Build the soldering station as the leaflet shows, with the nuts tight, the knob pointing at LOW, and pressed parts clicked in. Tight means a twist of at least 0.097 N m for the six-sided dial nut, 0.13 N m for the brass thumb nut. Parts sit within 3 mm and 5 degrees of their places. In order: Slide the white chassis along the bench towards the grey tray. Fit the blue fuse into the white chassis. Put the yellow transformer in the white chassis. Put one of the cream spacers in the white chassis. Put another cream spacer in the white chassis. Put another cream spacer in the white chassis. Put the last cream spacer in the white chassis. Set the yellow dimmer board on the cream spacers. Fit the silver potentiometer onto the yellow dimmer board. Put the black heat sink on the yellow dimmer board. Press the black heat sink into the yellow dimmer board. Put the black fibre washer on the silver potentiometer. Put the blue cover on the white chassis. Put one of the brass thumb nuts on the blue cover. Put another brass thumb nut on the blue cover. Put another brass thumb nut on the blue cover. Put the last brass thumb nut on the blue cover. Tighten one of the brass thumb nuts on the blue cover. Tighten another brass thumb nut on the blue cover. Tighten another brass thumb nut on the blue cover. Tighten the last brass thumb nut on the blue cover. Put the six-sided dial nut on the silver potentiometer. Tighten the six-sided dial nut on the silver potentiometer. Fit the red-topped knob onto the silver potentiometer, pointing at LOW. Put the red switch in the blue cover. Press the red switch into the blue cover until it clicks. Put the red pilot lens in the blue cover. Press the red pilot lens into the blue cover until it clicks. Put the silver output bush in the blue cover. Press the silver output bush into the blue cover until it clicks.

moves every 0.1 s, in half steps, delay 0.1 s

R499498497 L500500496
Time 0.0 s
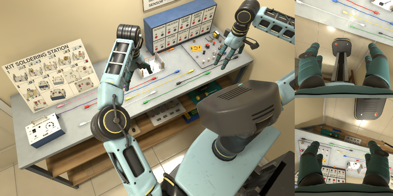C557 R583664405500600499427499431112t519434631i519566631m481566631r481434631e642621358 L479663379500600500573500569112t519566631i519434631m481434631r481566631e469621305

hold
hold
L499498497
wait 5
Rt500501500i500499500m500499500r500501500 L500500493500498500500
R497500498t500512500i500488500m500488500r500512500 L497500482500492500500
R490500501500504500500 L493500465500480500500
R478498505500506500500t500511499i500489499m500489499r500511499 L485498437500460500500
R468498510500510500500t500511499i500490499m500490499r500510499 L478498406500442500500
R456498515502514501500t500512500i500489500m500489500r500511500 L472498374500422500500
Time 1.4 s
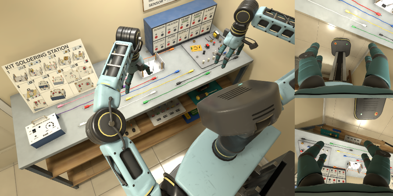C557 R581664406500600499426499432092t519446631i519554631m481554631r481446631e641621360 L478663375500600500566500575112t519566631i519434631m481434631r481566631e465619301

R445498520502516501500t500513500i500488500m500488500r500512500 L467498348500406500500
R435498525502520501500t500513500i500488500m500488500r500512500e453474546 L464498327500392500500e437462340
R428498528502522501500t500512500i500488500m500488500r500512500e443466547 L463498314498382499500e449470325
R422500531502524501500t500512500i500488500m500488500r500512500e432460545 L461500306499376497500e463484314
R413500533502524501500t500512500i500488500m500488500r500512500e421456543 L460502303499374497500e473504309
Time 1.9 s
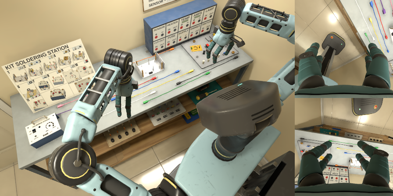C557 R571664411500600499419500441056t519466631i519538631m481538631r481462631e633617368 L472662347499600501509499600112t519566631i519434631m481434631r481566631e451612273

R410500536502526501500t500512500i500488500m500488500r500512500 L461508309498376499500
R406498538502528501500t500507500i500488500m500488500r500512500e411466544 L465520318497382498500e479564329
R403500539502528501500t500505500i500489500m500489500r500511500e412484551 L468548336497394498500e475596350
R403500539502528501500t500504500i500494500m500494500r500506500e414498555 L471580357497408498500e474624371
R406500538501528503500t500504499i500495498m500495498r500505498e417508554 L478606387497426498500
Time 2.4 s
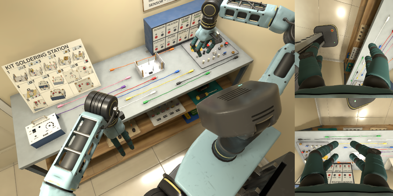C557 R553664418501600500410501457024t519480631i519521631m481521631r481479631e617609377 L464665311499600502433498574112t519566631i519434631m481434631r481566631e445619236

R408502537501526503500t500514495i500480492m500480492r500520492e419514551 L486618416497446498500
R414510536502526504500t500500501i500499500m500499500r500501500e423522548 L492606448497466501500
R420526535502524504500t500497502e428528547 L498584473
R428562533502522501500e439542549 L503552488
R435600528502520501500e444550548 L503526495
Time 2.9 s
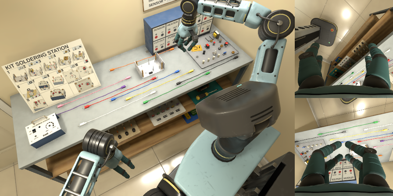C557 R535665426501600500404501474011t519486631i519513630m481513630r481487630e601612387 L460686295500600501411500545112t519566631i519434631m481434631r481566631e443640221

R445640524502516501500t500499500e449552544
R455666519501514503500
R468674513501510503500
R481670507
R492642502
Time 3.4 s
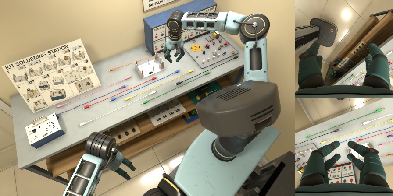C557 R524691431501600499401501485017t519483631i519517631m481517631r481483631e590622396 L460689294499600500410499544112t519566631i519434631m481434631r481566631e443641220

R498608499
R501566498
R502532497502500501500
hold
hold
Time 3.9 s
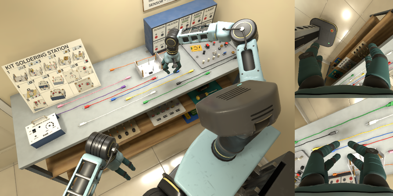C557 R523712431500600500401500486017t519483631i519517631m481517631r481483631e586629399 L460689294499600500410499544112t519566631i519434631m481434631r481566631e443641220

R503500499
hold
hold
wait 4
B500497502
B502489508
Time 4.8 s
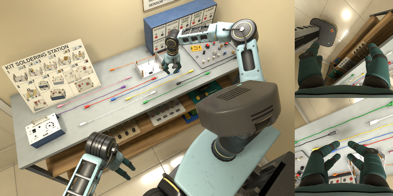C557 R523712431500600500401500486017t519483631i519517631m481517631r481483631e586629399 L460689294499600500410499544112t519566631i519434631m481434631r481566631e443641220

R503498499 B504477517
L507498504 B506464526
R508502505 B508454534
B509447539
B510442543
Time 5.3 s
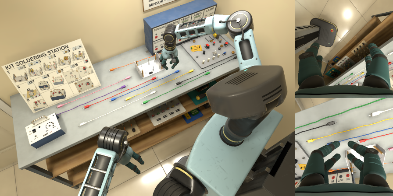C557 R520712442500600500403500477017t519483631i519517631m481517631r481483631e586629413 L470689300499600500407499536112t519566631i519434631m481434631r481566631e456640224

B511439545
B512439545
B511442542
B510448538
B508455533
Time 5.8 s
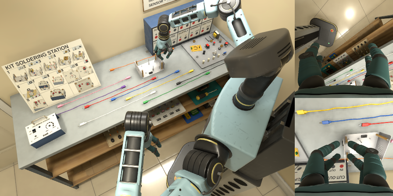C557 R512712462500600500408500462017t519483631i519517631m481517631r481483631e582629444 L487689314499600500402499520112t519566631i519434631m481434631r481566631e486641236

L500500493 B506465526
B503476518
B502489508
hold
hold
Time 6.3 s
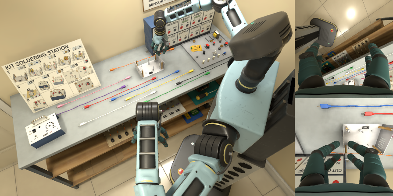C557 R508712470500600500411500455017t519483631i519517631m481517631r481483631e578628459 L493689320499600500401499513112t519566631i519434631m481434631r481566631e501641243

hold
hold
hold
hold
hold
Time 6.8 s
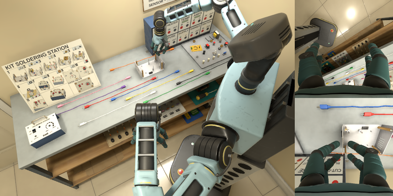C557 R508712469500600500411500455017t519483631i519517631m481517631r481483631e578629459 L493689320499600500401499513112t519566631i519434631m481434631r481566631e500641244

hold
R503506502500502500500
R507516504
R507530507
R505542503499502502500
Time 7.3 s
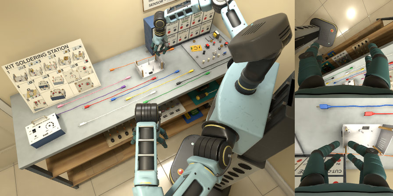C557 R508713470501600500410501456017t519483631i519517631m481517631r481483631e578629459 L493689319499600500401499513112t519566631i519434631m481434631r481566631e500641244

R503554502
R503560499
R501558498
R501552498
R503536499
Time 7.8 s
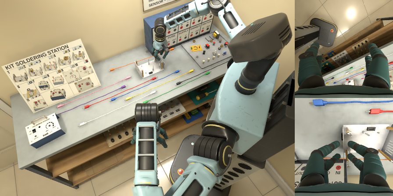C557 R509724470500600500410500457017t519483631i519517631m481517631r481483631e576633460 L493689319499600500401499513112t519566631i519434631m481434631r481566631e500641244

hold
hold
Rt500506500i500495500m500495500r500504500
hold
Rt500506500r500505500
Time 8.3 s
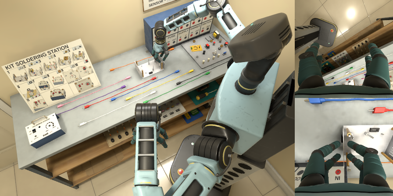C557 R509728470500600500410500457012t519486631i519515631m481515631r481485631e575635460 L493689319499600500401499513112t519566631i519434631m481434631r481566631e500641244

Rt500506499i500495500m500495500r500505500
Rt500506499i500495500m500495500r500505500
Rt500505500i500495500m500495500r500505500
R501498498t500499500i500495500m500495500r500505500
Rt500499500i500495500m500495500r500505500
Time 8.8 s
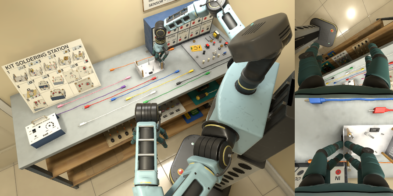C557 R509728470500600500410500456000t519493632i519508631m481508631r481492631e575635460 L493689320499600500401499513112t519566631i519434631m481434631r481566631e500641244

Rt500507497i500493497m500493497r500507497
Rt500518492i500480488m500480488r500521488
Rt500525485i500469477m500469477r500533476
Rt500525484i500467475m500467475r500534474
Rr500533475
hold
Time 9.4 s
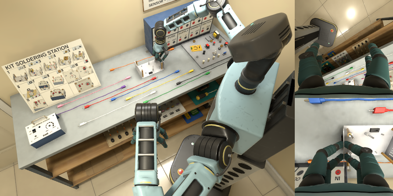C557 R509728470500600500410500456000t519495630i519505630m481505630r481494630e575635460 L493689320499600500401499513112t519566631i519434631m481434631r481566631e500641244

hold
R501496498
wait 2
R507496500
R517496503
R530496509
R544496516500498500500
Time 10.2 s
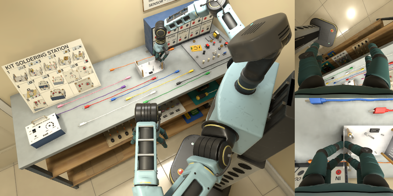C557 R509728470500600500410500457000t519495630i519506631m481505630r481494630e576635460 L492689319500600500401500513112t519566631i519434631m481434631r481566631e500641244

R557496522
R564496526
R569496526501498498500
R570496527
R570496524
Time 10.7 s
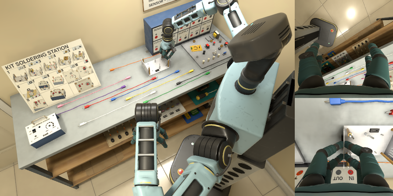C557 R521728475500600500410500456000t519495630i519506631m481505630r481494630e585634463 L493689320500600500401500513112t519566631i519434631m481434631r481566631e500641244

R566496520500498500500
R560498509500496500500
R553498498t500523486i500467474
R544498485500496500500
R535496477
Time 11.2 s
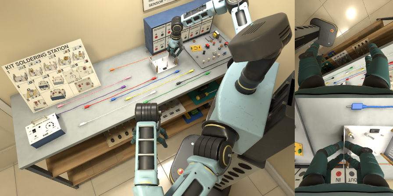C557 R533728478500600500411500454000t519495630i519506631m481505630r481494630e598636465 L493689320500600500401500513112t519566631i519434631m481434631r481566631e500641244

R528496475
R522496476501496498500
hold
Rt500520487i500465473r500534474
R504498493500498500500
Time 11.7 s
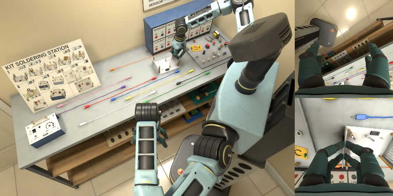C557 R537727474500600501412500453000t519497630i519508631m481504630r481493631e604636465 L493689320499600500401500513112t519566631i519434631m481434631r481566631e500641244

hold
hold
hold
R502496497500494500500
R502496497500490500500
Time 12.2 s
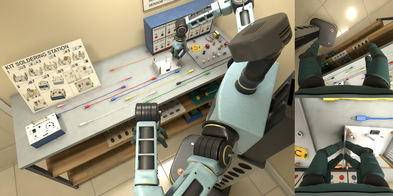C557 R537728474500600500412500453000t519496630i519507630m481504630r481493630e604636465 L493689320499600500401499513112t519566631i519434631m481434631r481566631e500641244

R502496497500486500500
R502496497500482500500
R503496495500482500500
R503496495500484500500
hold
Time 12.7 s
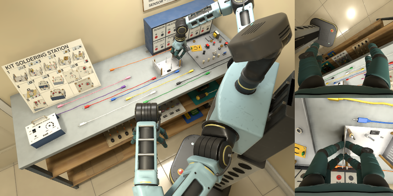C557 R537728474500600500416500445000t519496630i519507631m481504630r481493631e605637465 L493689320499600500401499513112t519566631i519434631m481434631r481566631e500641244

hold
hold
hold
Rt500515492i500472482m500476484r500527482
Rt500506497i500490495m500491495r500510495
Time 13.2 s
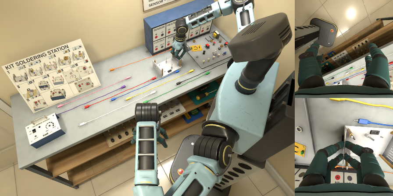C557 R537727474500600500418500443000t519496630i519507630m481504630r481493630e605637465 L493689320499600500401499513112t519566631i519434631m481434631r481566631e500641244

Rt500499500i500501500m500501500r500499500
Rt500497500i500503500m500503500r500497500
Rt500496500i500505500m500504500r500495500
R501498498t500490500i500510500m500510500r500491500
Rt500490500i500507500
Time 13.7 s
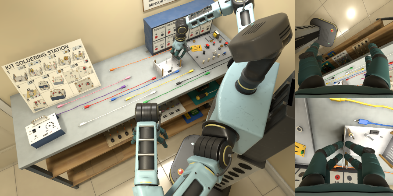C557 R537727473500600500418500442003t519491630i519511631m481508630r481489631e605637465 L493689320499600500401499513112t519566631i519434631m481434631r481566631e500641244

Rt500493500r500496500
hold
Rt500500501m500502501
R501496498
R501482498
R503466499
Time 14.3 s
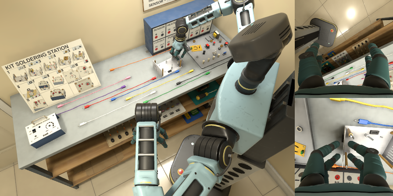C557 R537727473500600500418500442018t519483631i519517631m481517631r481483631e605637465 L493689320499600500401499513112t519566631i519434631m481434631r481566631e500641244

R508454498502506501500
R514452497502514501500
R525462497502530501500e535498493
R536478499502546501500t500506500i500496500m500494500r500505500e544508494
R550490498503564499500e560530495
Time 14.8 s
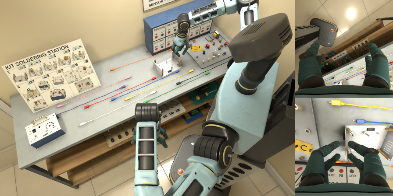C557 R540719473499600501413500451017t519484631i519517631m481517631r481483631e610636464 L493689319499600500401500513112t519566631i519434631m481434631r481566631e500641244

R562496499504578500500t500506499i500496500m500494499r500505500e571544492
R571498495504592500500t500506499i500496500m500494499r500505500e569520484
R580500493504604500500t500505500i500496500m500494500r500505500e553466472
R588500491506616499500t500504500i500496500r500505500
R599498493507626497500t500503500i500496500m500496500r500505500
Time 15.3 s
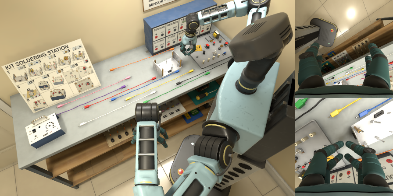C557 R552719473500600504400500506002t519493631i519511631m481508631r481491631e623639462 L493689320499600500401500513112t519566631i519434631m481434631r481566631e500641244

R605498494505634496500i500496500m500497500r500504500
R608498497505640496500i500496500m500497500
R610498498505644496500i500497500m500498499r500502499
R610498498504644493500t500507497i500490496m500488495r500512495e514432447
R608498497503644492500t500504498i500495497m500493497r500507497e509440451
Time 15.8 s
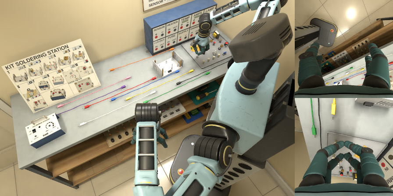C557 R573719472507600504445500584000t519494631i519508632m481507632r481493632e629622452 L493689320499600500401500513112t519566631i519434631m481434631r481566631e500641244

R606498496501640491500e505448454
R604498496500636493500i500496498e508458458
R598498497500630493500t500503499m500494497r500506497e505464461
R593498499497622493500m500495497
R586500497497612493500r500505497
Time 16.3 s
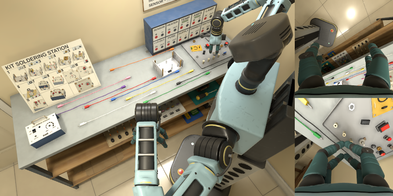C557 R593719472512599495536501593000t519495631i519508631m481506631r481494631e631612442 L493689320499600500401500513112t519566631i519434631m481434631r481566631e500641244

R577500498496598495500i500496498
R568506497496586495500
R555524499498568496500t500502499m500495498r500505498
R543546499498552496500
R527558498499534497500
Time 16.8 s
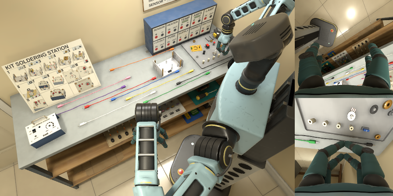C557 R607721471508599485584501555000t519495631i519508631m481506631r481494631e633609438 L493689319499600500401499513112t519566631i519434631m481434631r481566631e500641244

R517556499501520498500r500505498
R508540498m500496498
hold
Rr500504498
R502502497500500500500
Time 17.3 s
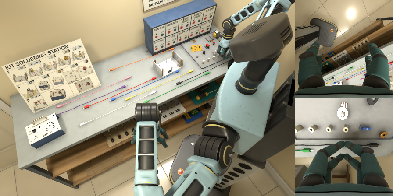C557 R609730471508598484590500544000t519495631i519508631m481506631r481494631e632613443 L493689320499600500401499513112t519566631i519434631m481434631r481566631e500641244

hold
R501500498
R500500500
R498510503500502500500
R496524507500504500500
R494538506i500497498
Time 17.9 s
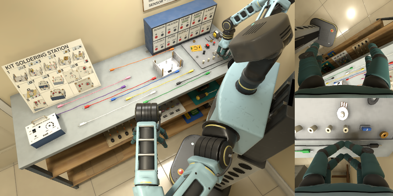C557 R609731471508598484590500544000t519495631i519508631m481506631r481493631e631614444 L493689320499600500401499513112t519566631i519434631m481434631r481566631e500641244

R497544505500504500500
R501534498
R504520490
R508508484
R510502476i500496499m500497498
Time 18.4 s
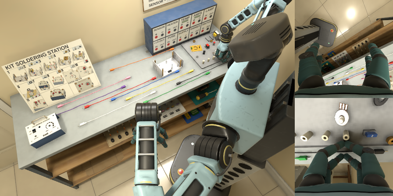C557 R609737472507598484591500542000t519495631i519509630m481506631r481493631e630618448 L493689320499600500401499513112t519566631i519434631m481434631r481566631e500641244

R512500472
R514498471t500505498i500491497m500491496r500509496
R513494475t500512493i500480489m500480488r500520488
R510486480t500519488i500471481m500470480r500529480
R505464489
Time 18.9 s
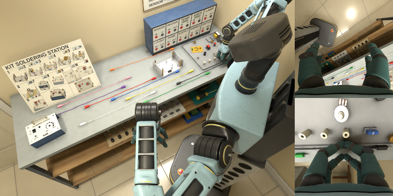C557 R611737468507598484591500542000t519497630i519507630m481505630r481495630e630616447 L493689320499600500401499513112t519566631i519434631m481434631r481566631e500641244

R500442496m500471481
R500432500r500529481
R499438502i500471482
R499458502
Rt500518490m500471481
